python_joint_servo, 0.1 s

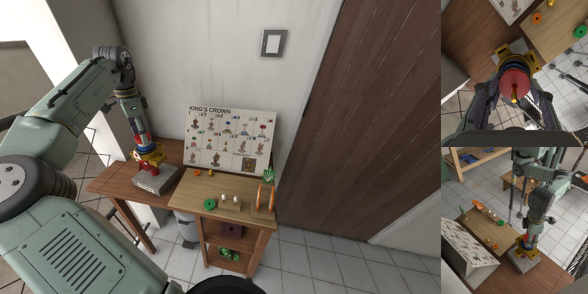R joints -73 109 76 70 -104 -109 47, 697 336 249, 0 0 -100, -75 -66 0, 53. Torso joints 605. Camera 242 7 567, 79 7 -61, 8 -100 0
arm.servo_j([-1.271, 1.905, 1.328, 1.221, -1.816, -1.901, 0.821])
arm.gripper.move(0.053)
torso.move(0.605)

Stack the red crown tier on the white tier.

arm.servo_j([-1.274, 1.899, 1.329, 1.230, -1.811, -1.897, 0.817])
arm.gripper.move(0.065)
